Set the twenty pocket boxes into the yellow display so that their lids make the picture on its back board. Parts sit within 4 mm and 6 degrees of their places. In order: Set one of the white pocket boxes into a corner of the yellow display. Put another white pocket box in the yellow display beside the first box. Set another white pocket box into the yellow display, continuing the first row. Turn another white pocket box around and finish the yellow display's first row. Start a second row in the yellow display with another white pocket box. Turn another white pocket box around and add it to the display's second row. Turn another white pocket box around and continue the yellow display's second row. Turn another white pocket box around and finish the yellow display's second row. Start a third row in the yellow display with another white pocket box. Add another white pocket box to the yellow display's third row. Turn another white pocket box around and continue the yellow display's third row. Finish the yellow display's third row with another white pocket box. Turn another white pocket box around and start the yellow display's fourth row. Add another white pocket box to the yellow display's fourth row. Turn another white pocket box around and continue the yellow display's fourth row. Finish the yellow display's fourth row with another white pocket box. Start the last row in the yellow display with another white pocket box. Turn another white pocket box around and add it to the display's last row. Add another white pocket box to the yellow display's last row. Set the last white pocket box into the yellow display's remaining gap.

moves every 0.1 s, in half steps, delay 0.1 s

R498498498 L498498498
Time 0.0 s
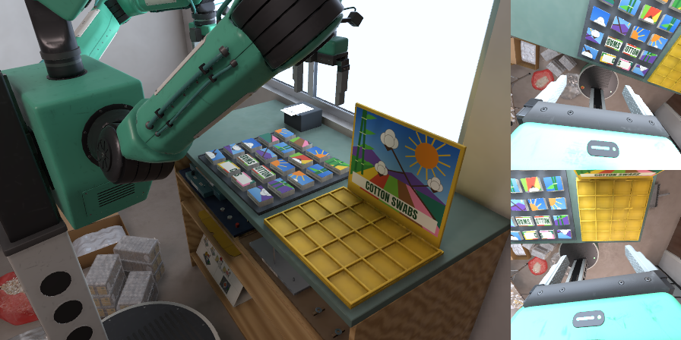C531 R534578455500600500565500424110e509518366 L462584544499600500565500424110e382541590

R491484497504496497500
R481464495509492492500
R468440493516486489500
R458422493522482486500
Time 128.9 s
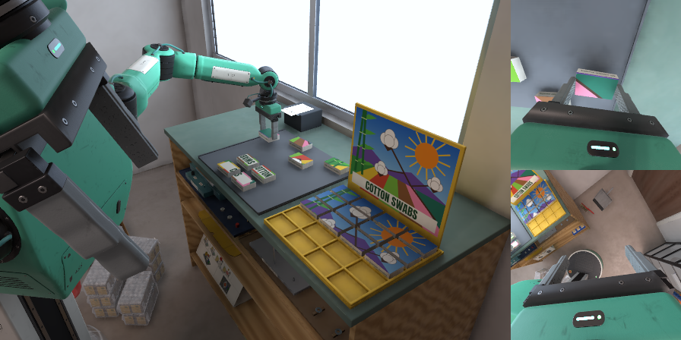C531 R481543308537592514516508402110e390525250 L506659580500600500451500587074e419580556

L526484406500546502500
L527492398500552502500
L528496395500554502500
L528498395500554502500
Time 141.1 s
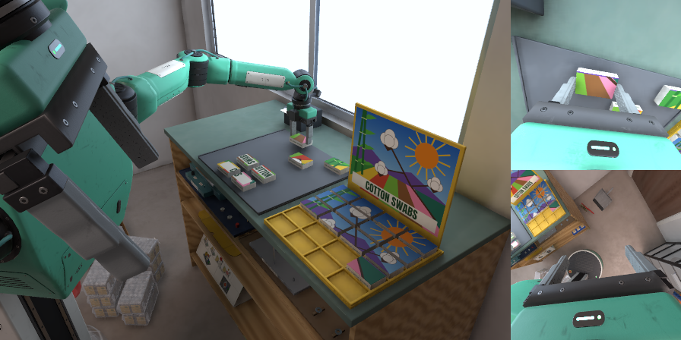C531 R481543308537592514516508402110e390525250 L535659568500600500559500419074e446585551

L505470424499502496500
L506484406
L506492395499502496500
L507496391
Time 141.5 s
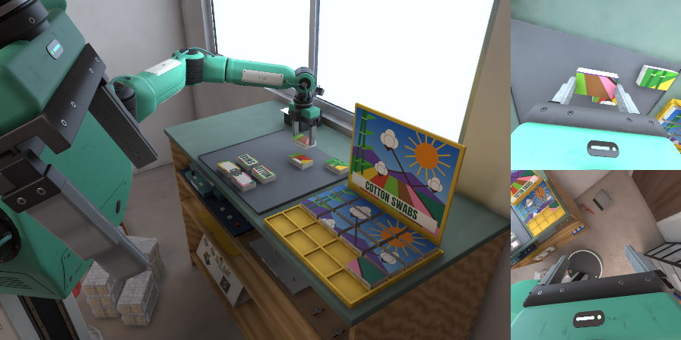C531 R481543308537592514516508402110e390525250 L537654552502600500558499418074e444584552

L507498391499502496500
L509498389499502496500
L507498391499502496500e527500493
L507498391e534500488
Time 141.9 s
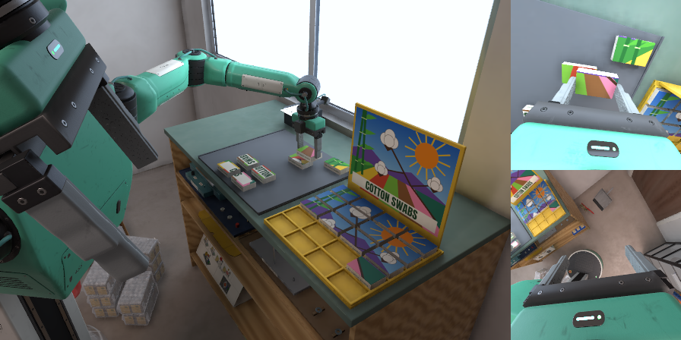C531 R481543308537592514516508402110e390525250 L538654529505600500557497418074e446584551

L507496391497502496500e538500487
L507498391497502496500
L507496393499502496500
L507498393499502496500
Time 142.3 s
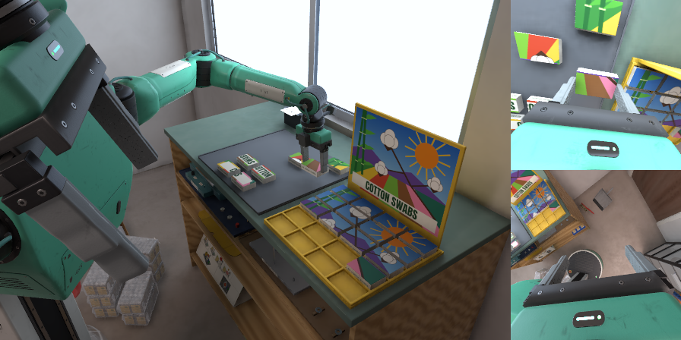C531 R481543308537592514516508402110e390525250 L540654506507600499556495417074e454584549

L507498391497502496500
L507498391497502496500
L505498391499502496500
L505498391499502496500e560502463
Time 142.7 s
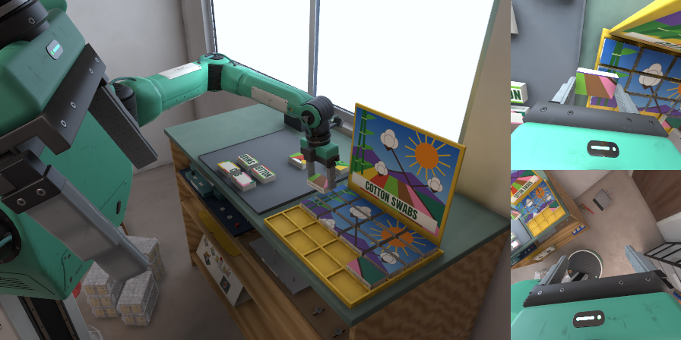C531 R481543308537592514516508402110e389525250 L542654483509600498554493416074e464586544

L507498391499502496500e565500456
L507496393499502496500
L507498391499502496500
L507498391497502496500
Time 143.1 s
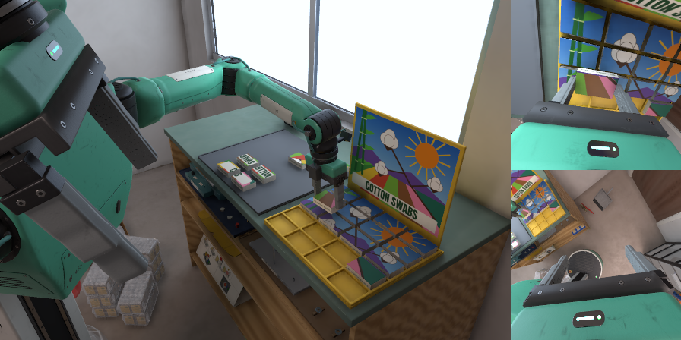C531 R481543308537592514516508402110e389525250 L544654460512599498553492416074e478587534

L505498391497502496500
L506500395499502496500
L505504404499502496500e556504435
L504506418
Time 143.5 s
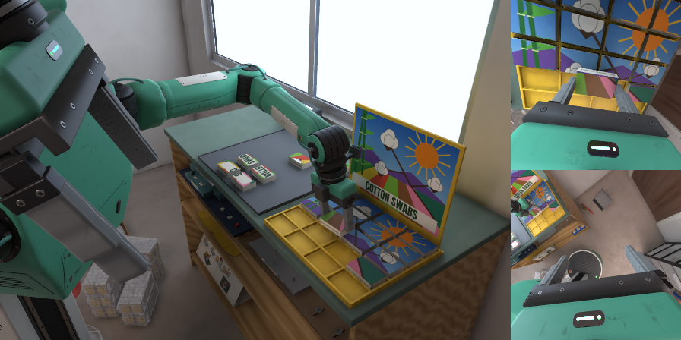C531 R481543308537592514516508402110e389525250 L545654438514599497552490415074e491589522

L502506443
L500504465498500498500
L500502486
hold
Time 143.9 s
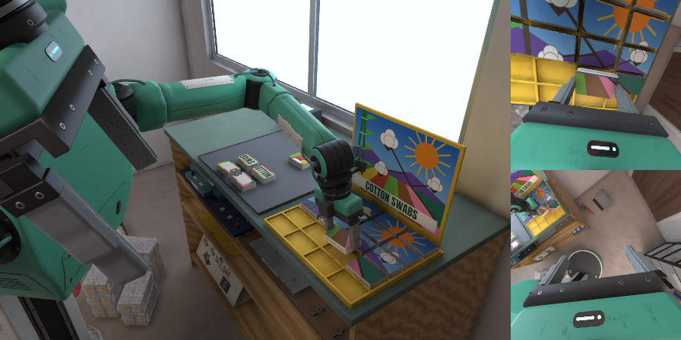C531 R481543308537592514516509402110e389525250 L546656427515599497551490415074e498590512

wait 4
L498498502
hold
L498498502
hold
hold
L496516501502500500500
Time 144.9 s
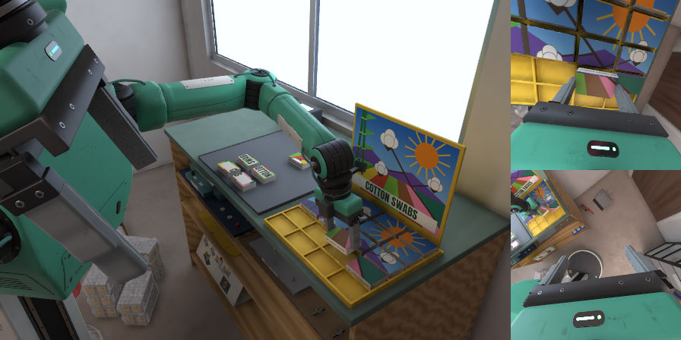C531 R481543308537592514516509402110e389525250 L546656427515599496551489415074e498590512

L494530499
L496528499
L498514500
L494508503
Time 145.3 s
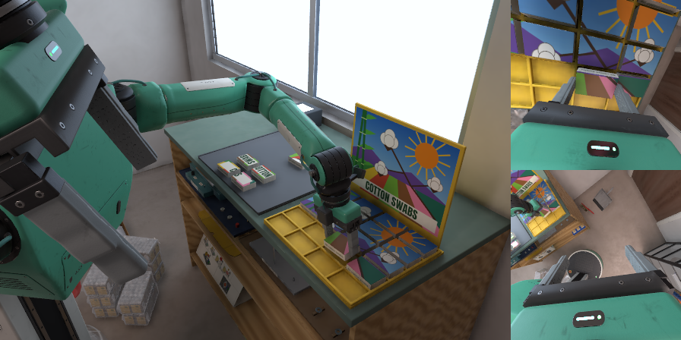C531 R481543308537592514516509402110e389525250 L546661426515599497551490415074e499592511

L491508504500500502500
L494508503494502511500
L500510502487504521516
L502506502489502516500
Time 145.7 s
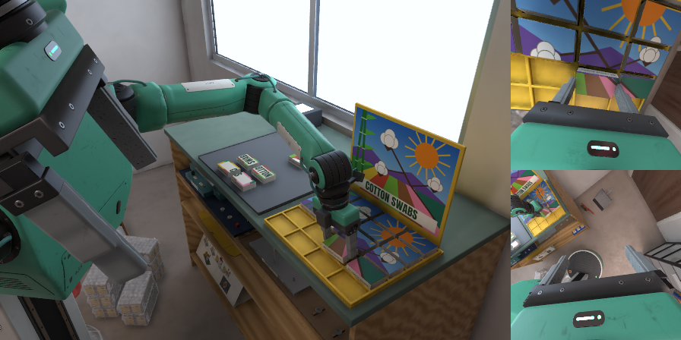C531 R481543308537592514516509402110e389525250 L545663427512599496551490415074e498593512

L500500500495500507500
hold
L496496501
L499482504500498500500
